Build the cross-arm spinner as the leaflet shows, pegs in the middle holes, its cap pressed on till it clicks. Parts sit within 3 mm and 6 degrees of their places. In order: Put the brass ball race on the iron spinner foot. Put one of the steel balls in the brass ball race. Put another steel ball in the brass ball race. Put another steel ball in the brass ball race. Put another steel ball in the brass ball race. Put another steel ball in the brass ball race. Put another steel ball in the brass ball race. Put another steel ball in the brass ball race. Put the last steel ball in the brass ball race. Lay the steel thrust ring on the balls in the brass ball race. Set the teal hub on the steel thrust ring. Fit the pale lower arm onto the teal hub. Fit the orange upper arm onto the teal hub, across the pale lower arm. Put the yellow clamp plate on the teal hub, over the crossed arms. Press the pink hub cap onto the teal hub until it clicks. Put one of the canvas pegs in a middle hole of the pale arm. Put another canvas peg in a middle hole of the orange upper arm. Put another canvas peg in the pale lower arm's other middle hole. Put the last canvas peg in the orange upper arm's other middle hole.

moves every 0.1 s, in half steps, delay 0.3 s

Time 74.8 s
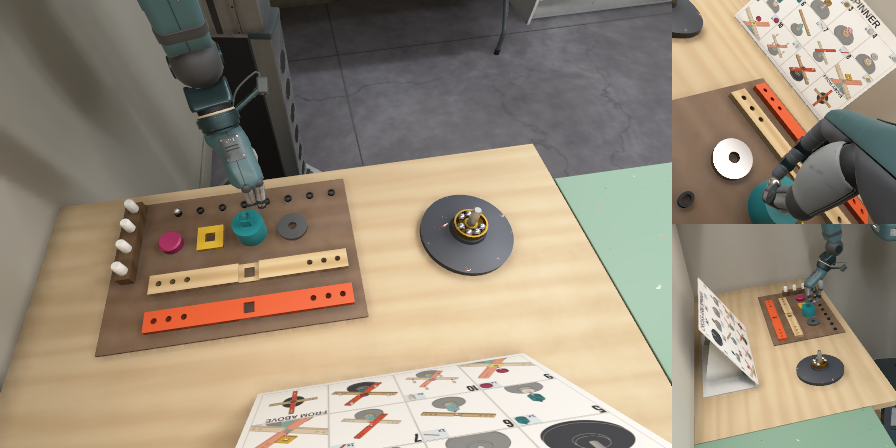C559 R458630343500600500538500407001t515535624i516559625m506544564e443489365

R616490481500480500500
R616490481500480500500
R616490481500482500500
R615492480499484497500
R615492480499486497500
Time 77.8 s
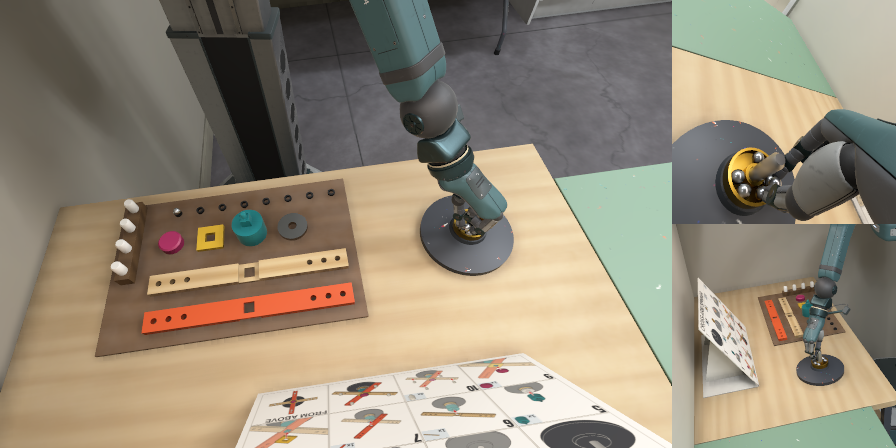C559 R547636330500600500576500435002t515535624i516559625m506544563e480516382

Rt500499500i500501500
Rt500497500i500503500
Rt500497500i500504500
Rt500497500
Ri500501500
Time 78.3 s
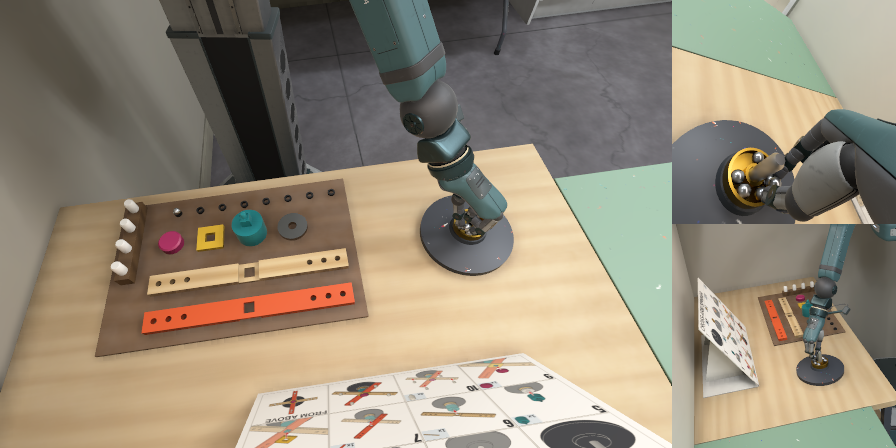C559 R547636330500600500576500435004t516533624i516560625m507544563e480516382

Ri500501500m500500503
R500498500i499501500m500499504
R497480501m500499508
R490460501t500497500i499503500
R469462505500504500500
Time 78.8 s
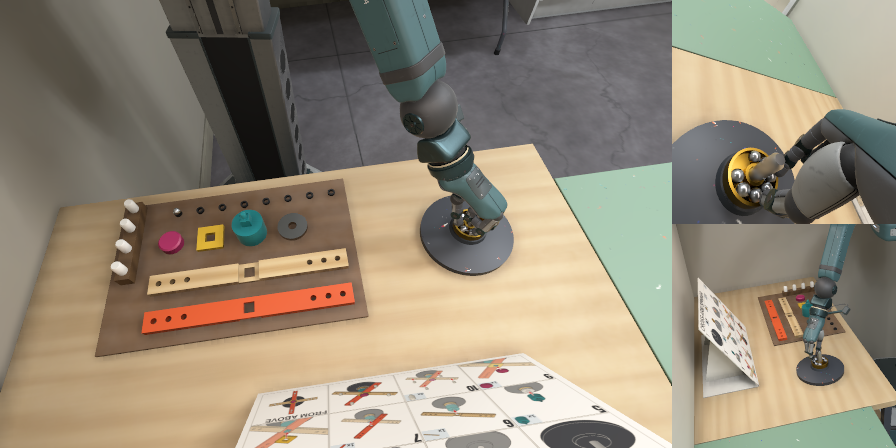C559 R547636330500600500576500435009t515530624i516563625m507544564e480516382

R444478508500506500500m500500502
R418492512500508500500m500500502
R400496515500510500500m500500502
R390498516502512501500m500500502
R387498514502514501500
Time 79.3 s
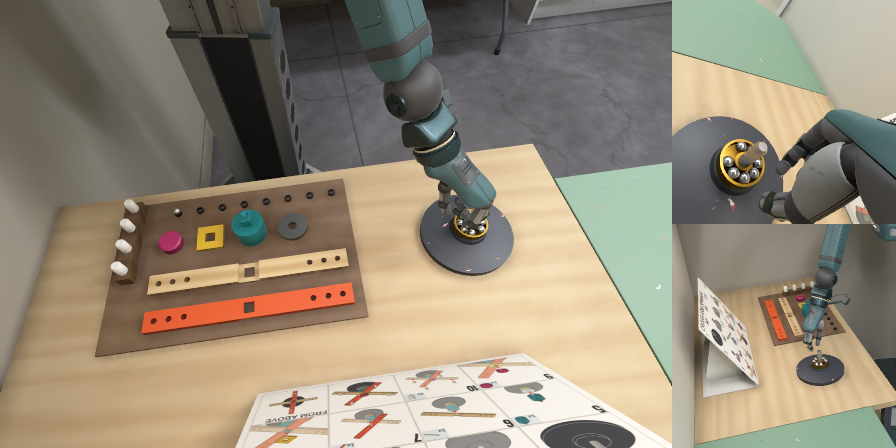C559 R539630331501600500574499433012t515527624i515566625m507543572e478507382

R385498513502514501500
R387498514502514501500
R386498515500516500500
R386498515500516500500
R384498514501518503500
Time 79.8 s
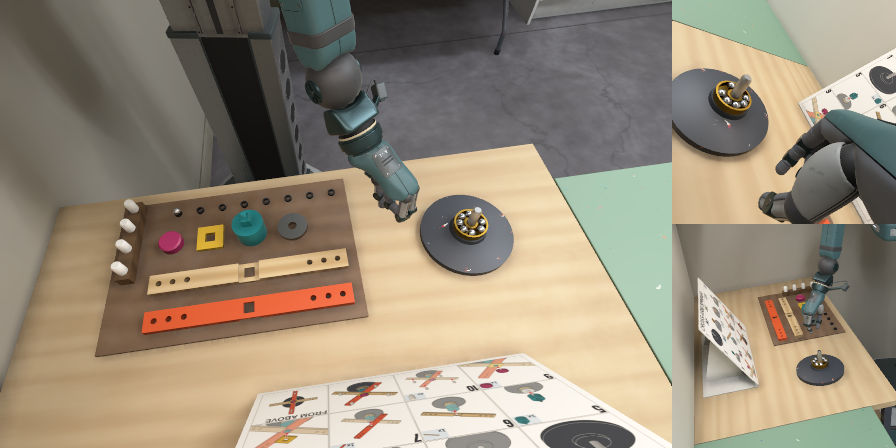C559 R511629335501600500566499425012t515527624i515567625m507543574e469495378

R385498513501520503500
R385498513502520501500
R385498513500522500500
R385496513500524500500
R384498514502524501500
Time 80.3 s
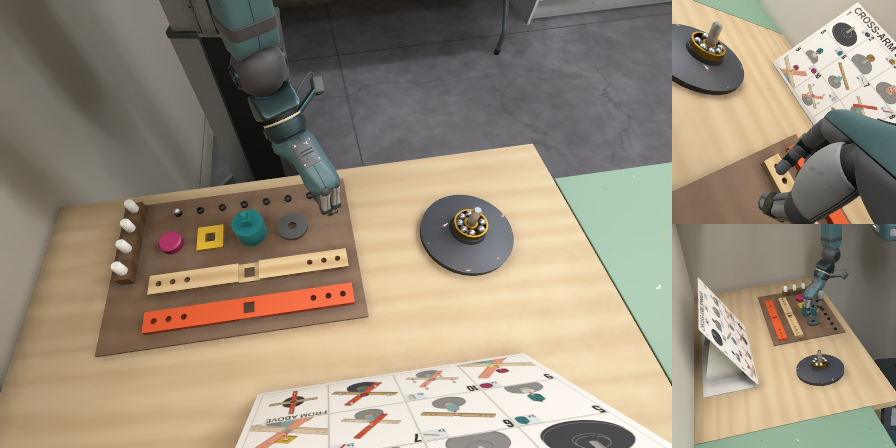C559 R482628339501600500552500415012t515527624i515567625m507543574e458489373

R384498514501526503500
R382498513499528502500
R382498513500530500500
R381498515500532500500
R381504515502532501500
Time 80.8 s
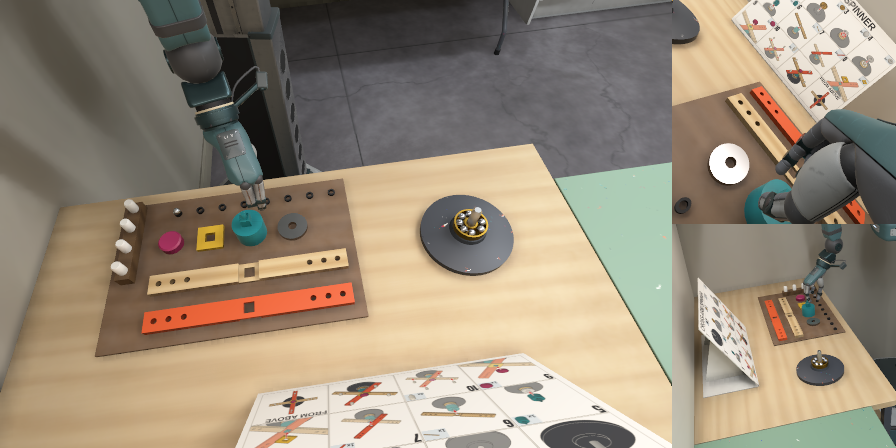C559 R453627343500600500532500405012t515527624i515567625m507543574e442487367

R384512514501532503500
R390524513499532502500
R397536513500532500500
R416540512500526500500
R437538509501518503500
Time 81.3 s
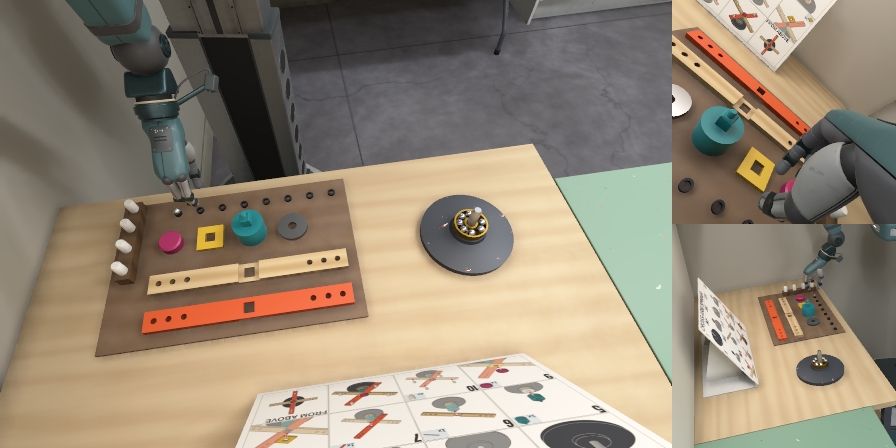C559 R424628347500600500504500400012t515527624i515567625m507543574e421488361

R465524504499510502500
R485508502
hold
hold
R503524499500498500500
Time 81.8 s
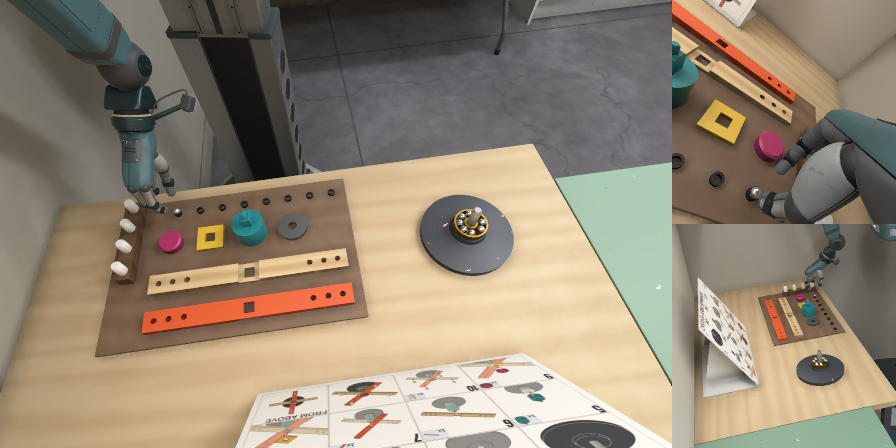C559 R408637349500600500486500401012t515527624i515567625m507543574e405498357

R508544498
R505546499500498500500
R503534499
R499518502
hold
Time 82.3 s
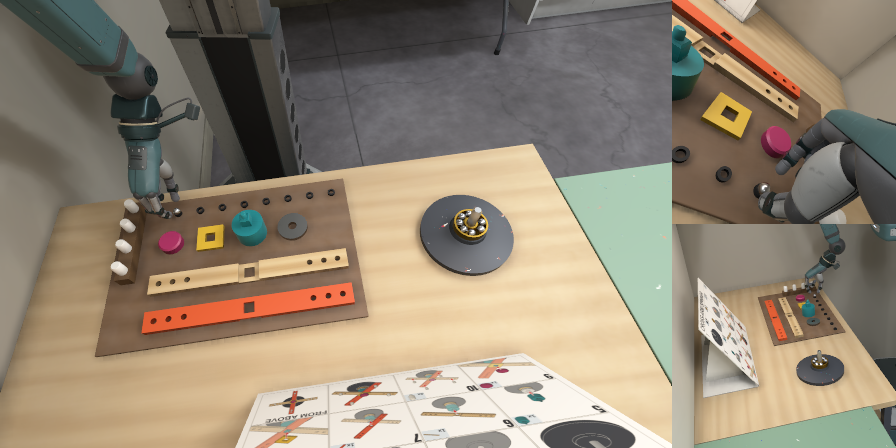C559 R409642349500600500487500401012t515527624i515567625m507543574e405503356

R500500500
Rt500504500i500495500
hold
Rt500504500i500495500
Rt500504500i501495500
Rt500504500i501495500
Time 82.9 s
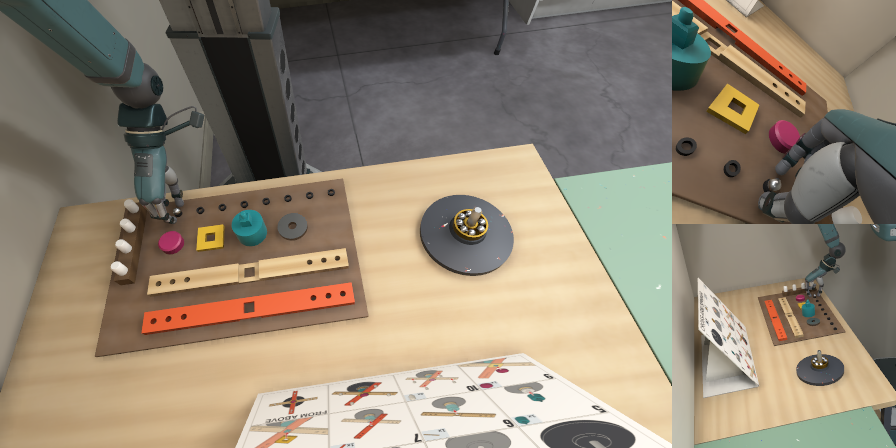C559 R409645349500600499488499401012t515528624i515566625m507543574e405508355

Ri501495500
Rt499500500i500498500
Rt500504499i500496499
Rt501508497i501492497m500500497
Rt501511496i501490496
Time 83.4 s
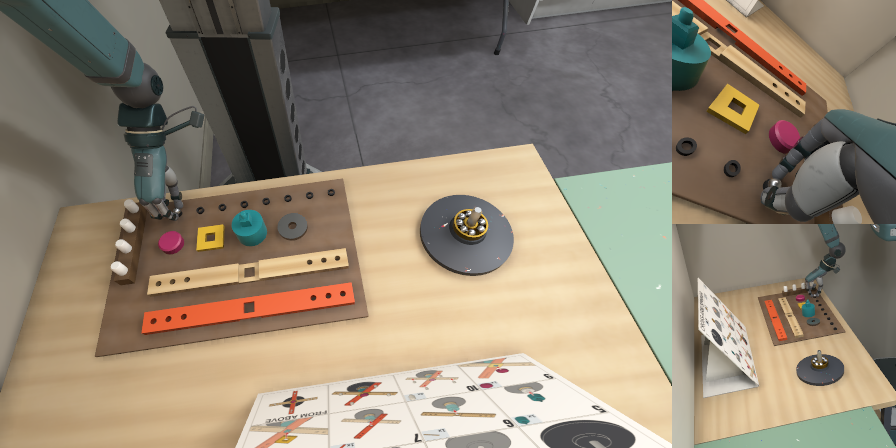C559 R409645349500600499488499401003t515533625i516559626m507543574e406508355

R500498500t501510497m500500497
R500486500t501511497i502490497m500500497
R500468500m500500497
R503444499502498501500m500500497
R513428498502496501500
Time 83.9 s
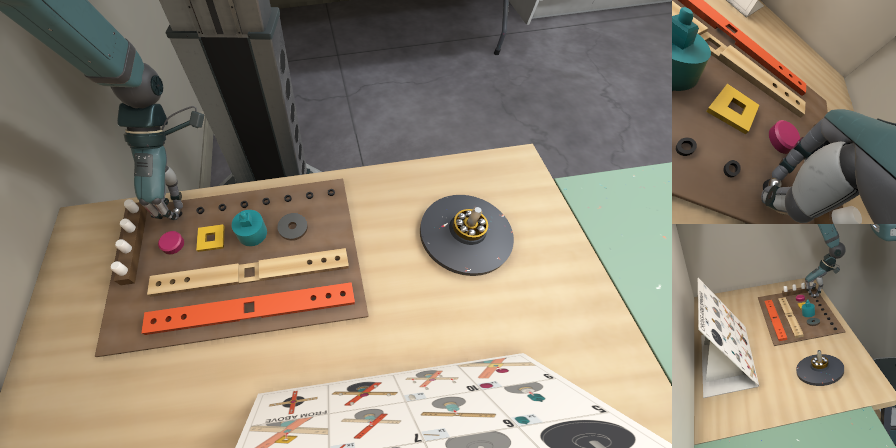C559 R409645349500600499488499401002t515534624i516558625m507543571e406508355

R541430494500488500500m500500497
R573446488500478500500
R596468483500470500500
R610488480500466500500m500500497
R615498480500466500500
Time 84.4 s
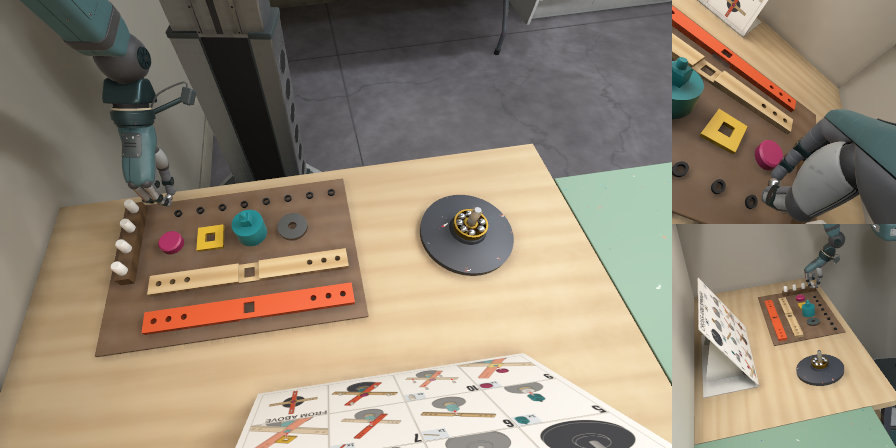C559 R412631348500600500492500400002t515534624i516558626m507543567e409492359

R619500481501466498500
R621500482501468498500m500501499
R621500482501470498500
R620500483499472497500
R620500483498474499500
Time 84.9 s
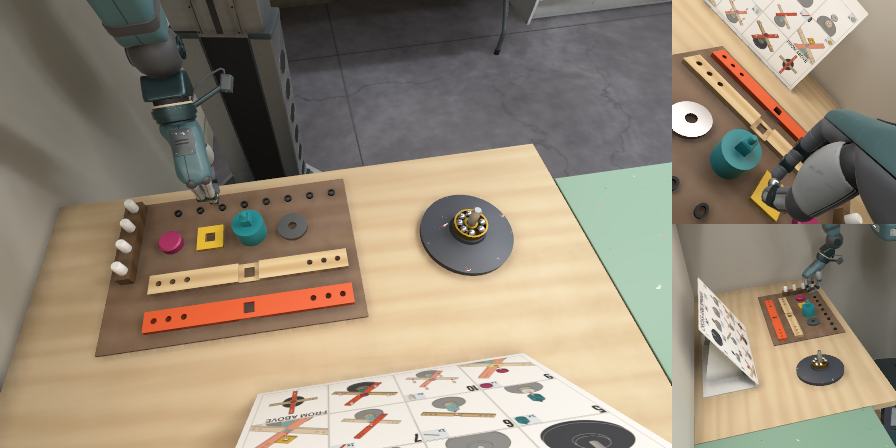C559 R439627344499600500521500402002t515534624i516558626m507543563e431487363

R620500483498474499500
R618500482500476500500
R618500482501478498500
R620500483501480498500
R618498482499480497500
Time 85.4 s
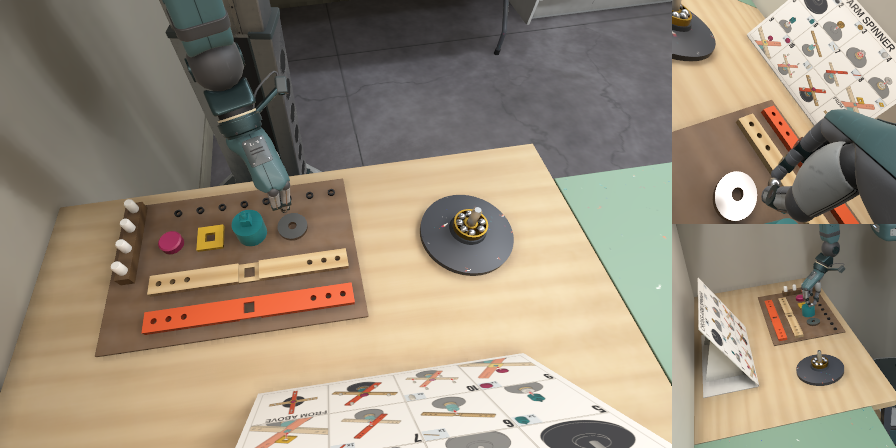C559 R469627339500600500545500411002t515534624i516558626m507544563e449487369

R617498484498482499500
R615498483500484500500
R615498483500484500500
R615500483498486499500
R615502483499486497500
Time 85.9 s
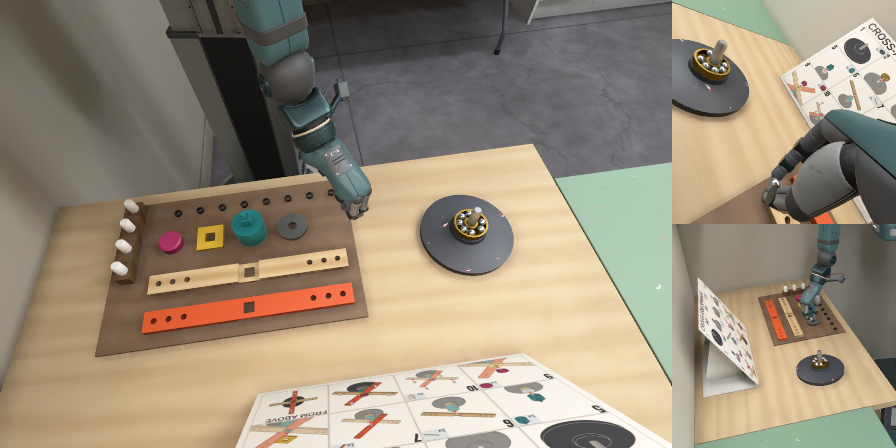C559 R499628334500600500561500420002t515534624i516558626m507544563e463491375

R613506484499488497500
R607510485500488500500
R586512489500490500500
R563512491
R535506496499498497500
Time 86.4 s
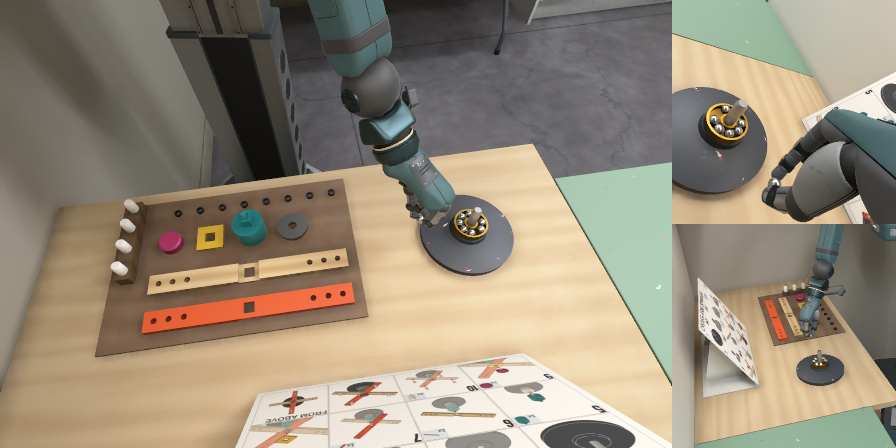C559 R529628329500600500570500429002t515534624i516558626m507544563e473500380

hold
hold
hold
R512508507500498500500
R526516511500496500500
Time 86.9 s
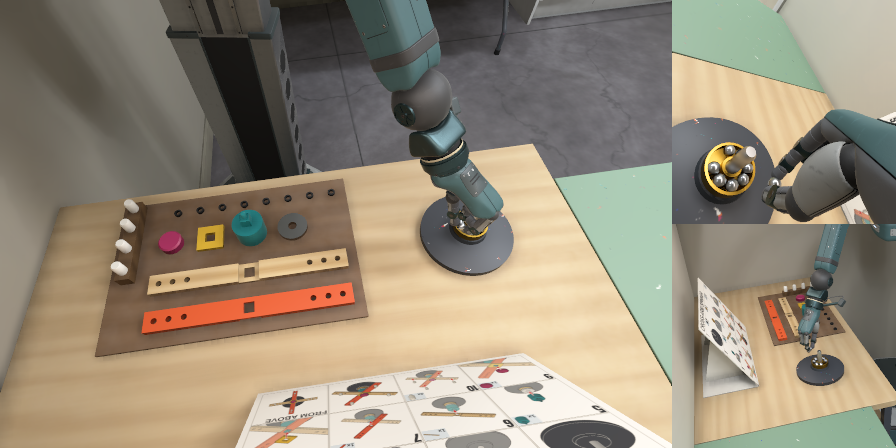C559 R543630327500600500574500432002t515534624i516558626m507544563e478510381

R528520512500494500500t502510497i501489496m500501500
R521520508498496499500
R510520506
R505516503
hold
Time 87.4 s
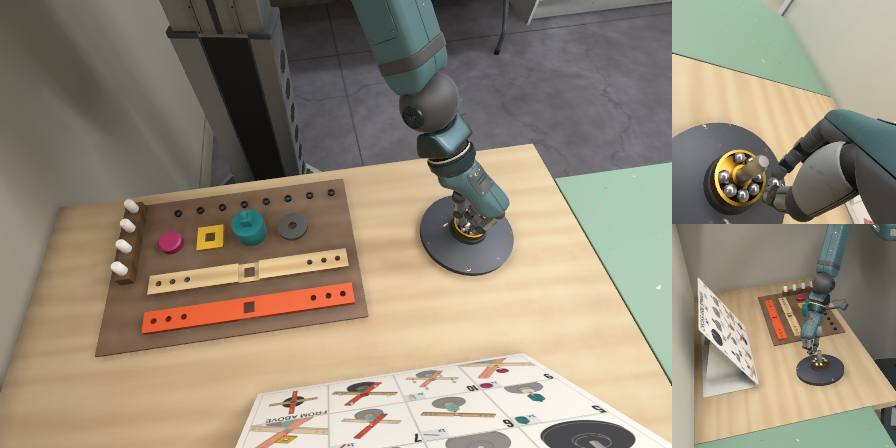C559 R547633329500600500575500434002t516534624i516558626m507545563e479513382

R500502500
hold
hold
Rt501509498i502491497
Rt501504499i501496499
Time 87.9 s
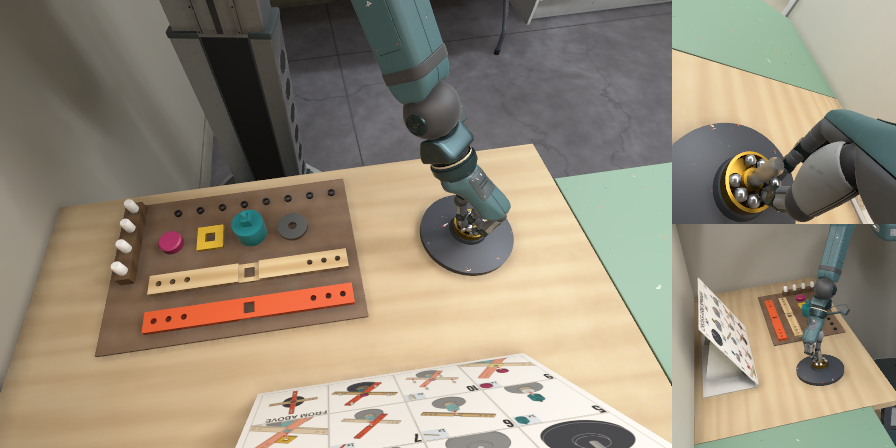C559 R548636329500600500576500435003t516534624i516558625m507545563e480517382

Rt500499500i500501500
Rt500498500i499503500
Rt500496500i499504500
hold
Rt500498500i500504500m500499502
